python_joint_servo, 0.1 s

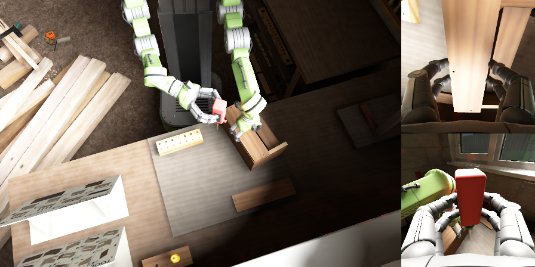R joints -15 -4 59 74 73 -75 71, 599 126 1220, 48 86 -17, 87 -49 1, 35, tips 18 -23 145, 18 28 147, -18 28 146, -18 -22 144. L joints 6 6 78 18 46 -128 -22, 575 250 969, 0 -1 -100, -47 88 -1, 68, tips 18 43 146, 18 -41 146, -18 -41 146, -18 43 146. Torso joints 754. Base. Camera 1091 74 2208, -38 -1 -92, 2 100 -2
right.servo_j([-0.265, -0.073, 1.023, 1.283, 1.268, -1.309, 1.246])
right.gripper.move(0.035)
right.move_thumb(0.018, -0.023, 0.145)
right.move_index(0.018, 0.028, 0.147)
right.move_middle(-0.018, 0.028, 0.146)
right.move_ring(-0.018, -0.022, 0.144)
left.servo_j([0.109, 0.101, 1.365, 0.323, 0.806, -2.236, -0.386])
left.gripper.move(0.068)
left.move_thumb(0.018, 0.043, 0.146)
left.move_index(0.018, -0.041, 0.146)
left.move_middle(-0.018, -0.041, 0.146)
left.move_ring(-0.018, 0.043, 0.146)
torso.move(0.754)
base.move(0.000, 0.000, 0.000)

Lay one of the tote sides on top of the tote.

right.gripper.move(0.020)
right.move_thumb(0.018, 0.014, 0.125)
right.move_index(0.019, -0.026, 0.113)
right.move_middle(-0.017, -0.026, 0.113)
right.move_ring(-0.017, 0.026, 0.111)
left.servo_j([0.110, 0.100, 1.357, 0.327, 0.800, -2.226, -0.393])
left.gripper.move(0.053)
left.move_thumb(0.018, 0.001, 0.133)
left.move_index(0.020, 0.017, 0.119)
left.move_middle(-0.016, 0.017, 0.119)
left.move_ring(-0.016, -0.016, 0.120)
